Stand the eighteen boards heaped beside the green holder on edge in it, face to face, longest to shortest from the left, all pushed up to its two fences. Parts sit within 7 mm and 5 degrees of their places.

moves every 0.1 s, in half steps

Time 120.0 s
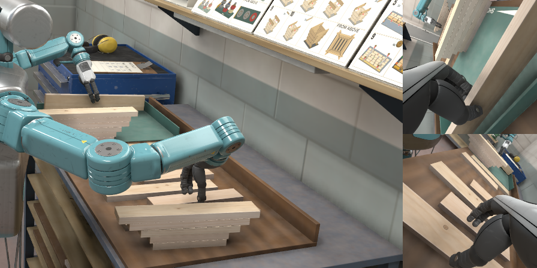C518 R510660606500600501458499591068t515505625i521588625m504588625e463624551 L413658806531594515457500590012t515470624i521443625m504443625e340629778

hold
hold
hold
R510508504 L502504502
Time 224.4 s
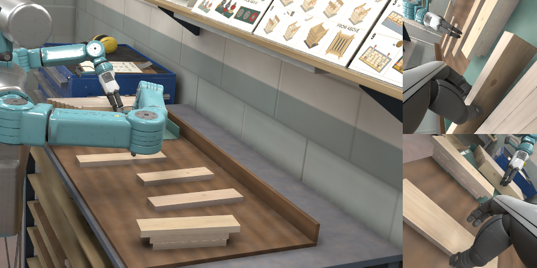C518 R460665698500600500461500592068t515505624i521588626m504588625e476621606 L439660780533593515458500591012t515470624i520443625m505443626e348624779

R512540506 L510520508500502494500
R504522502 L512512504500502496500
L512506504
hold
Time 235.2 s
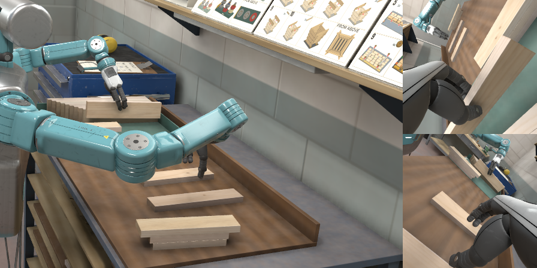C518 R510655642494599509454489588069t515505624i521589625m504589625e474626575 L442654774533594512457504590012t515469624i520442625m504441625e351623779

R540536435480506487500 L497536532510502506500
R528526455484504491500
R517514475490502494500 L500502502
L500500500
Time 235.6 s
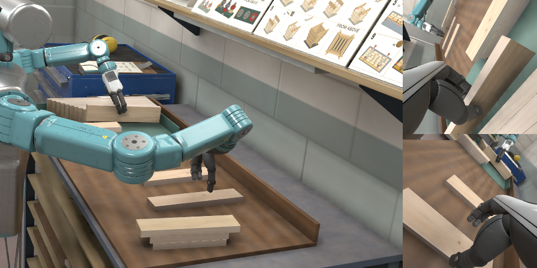C518 R516660633500600500456500590069t515505624i521589625m504589625e474625573 L441658777531594514458500591012t515469624i520442625m504441625e352624779

R502500498
hold
hold
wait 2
R510528506 L500506502502500498500
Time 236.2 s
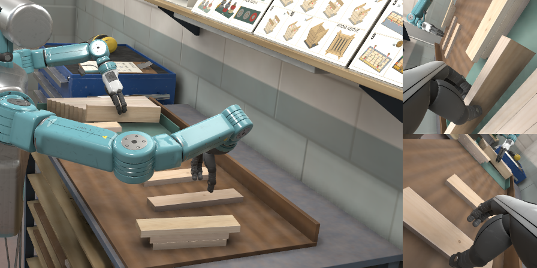C518 R516660633500600500456501590069t515505624i521589625m504589625e474625573 L441658777531594514458500591012t515469624i520442625m504441625e352624779

R520554511 L502514504502500496500
R520556509 L504522506502498494500
R510538504502500500500 L504524506502498494500
R502520500 L506518506502500496500
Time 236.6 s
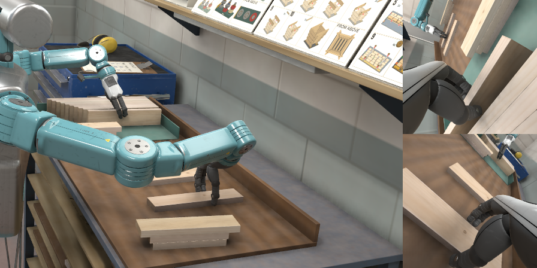C518 R519671634500600500456500590069t515505624i521589625m504589625e474629577 L442663778534593516457500590012t515469624i520442625m504441625e350626779

L510510506
L512506504500500498500
L508502502
L506502502
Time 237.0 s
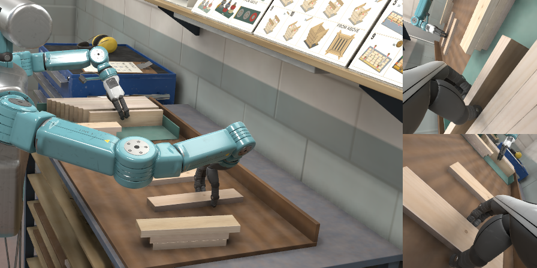C518 R519671634500600500456500590069t515505624i521589625m504589625e474630577 L444663779535592516457500590012t515469624i520442625m504441625e351626779

hold
L504502502
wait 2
R502502502t500505500i500495500m500495500 L504500504t500492498i500505499m500503499
L504496504502498500500t499500500i500501500m500501500
Rt500505500i500495500m500495500 L504496502510494504500t500501500i500499500m500499500
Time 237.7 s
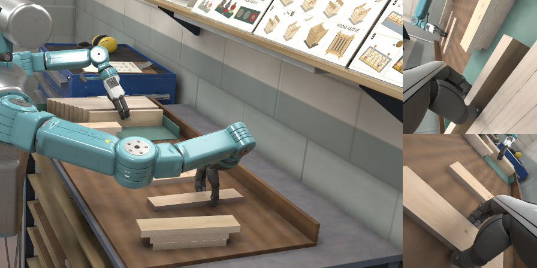C518 R519671635500600500456500590061t515509624i521584625m504585625e474630577 L444663779534592518456499590014t516470624i520441625m504441625e352626779

R500502500t500505500i500495500m500495500 L504496498520490509500t499502500i500499500m500498500
Rt500505500i500495500m500495500 L504494492528488513500t500502500i500498500m500497500
Ri500495500m500495500 L504492490529486517500t500502500i500497500m500497500
Rt500507500m500498500 L504492490531486517500t500508500i500489500m500490500
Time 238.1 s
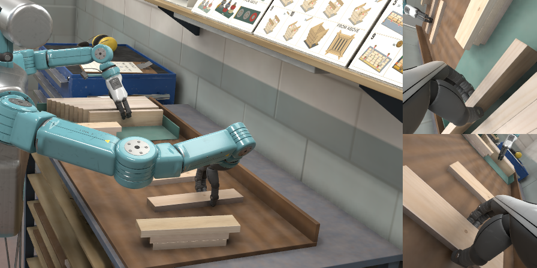C518 R519671635500600500456500590055t515511624i521581626m504581626e474630577 L444662779522589539449477583020t515473624i520439625m504438625e354624779

Rt501522497i500487498m500494498 L504492490531486517500t500513500i500484500m500485500e530482499
Rt503536492i500478496m500489497 L504492490531486517500t500517500i500481500m500482500
Rt503539490i500476495m501487497 L504492492531486517500t500514500i500484500m500484500
Rt503540489i499474494m501485497 L504496494531486517500t500508500
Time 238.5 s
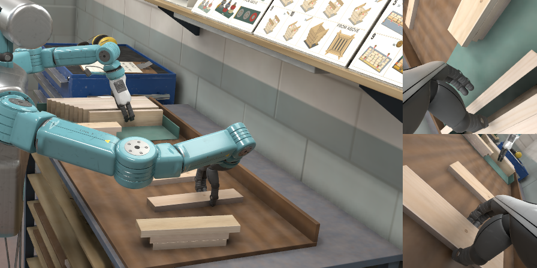C518 R519671634500600500456500590052t515513624i521580625m504581625e474630577 L445660778507580560446452569058t515490624i521417625m504417625e362621779

L504500494531486517500
R500496500 L502506496531486517500
R500488502t503540488 L500512500529488517500
R492462512504498502500 L498512504524490513500i501500500
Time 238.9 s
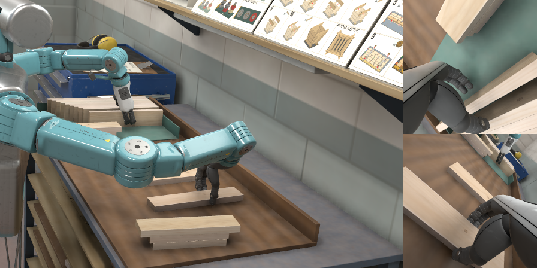C518 R519670635500600501456499590051t515514624i521580625m504580625e474629577 L444661778491564576447432551062t515492624i521415625m504415625e371621777

R481438525508498504500 L496510504516494509500
R466430547514496509500e504480506 L494508506506498506500
R454440564518494513500e504488510 L494508510
R445450576521494515500e503502516 L493504518
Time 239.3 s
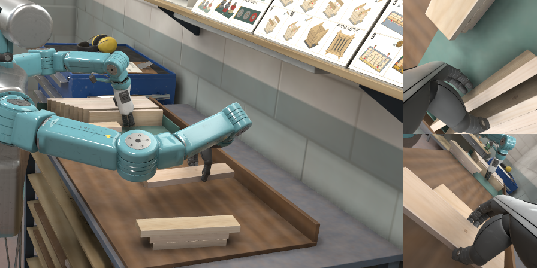C518 R511656646493599511454487588051t515514624i521580625m504580625e475626578 L443662780487560579449428547062t515492624i521415625m504415625e373621776

R441458582523494517500e501512518 L495502526
R441460582525494517500e503514522 L495500528
R443462580525494517500e503516524 L495502526
R454468564520494513500e501512522 L495500522
